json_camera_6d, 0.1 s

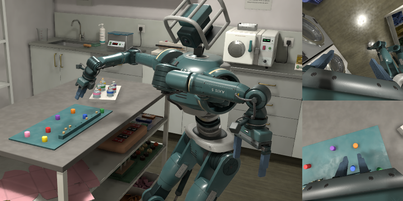R -378 -24 1865, -45 77 46, 41 -28 87, 29. L 292 187 1058, -4 95 32, -39 -31 87, 110. Base. Camera 706, 4 -95 -32
{"right": {"position": [-0.378, -0.024, 1.865], "rotation": [-0.794, -0.578, 0.191, 0.410, -0.276, 0.869], "gripper": 0.029}, "left": {"position": [0.292, 0.187, 1.058], "rotation": [-0.921, 0.090, -0.378, -0.387, -0.307, 0.869], "gripper": 0.110}, "base": [0.000, 0.000, 0.000]}

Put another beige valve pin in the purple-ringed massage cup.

{"right": {"position": [-0.384, -0.006, 1.812], "rotation": [-0.807, -0.565, 0.172, 0.386, -0.285, 0.877], "gripper": 0.029}, "left": {"position": [0.292, 0.187, 1.058], "rotation": [-0.921, 0.090, -0.378, -0.387, -0.308, 0.869], "gripper": 0.110}, "base": [0.000, 0.000, 0.000]}
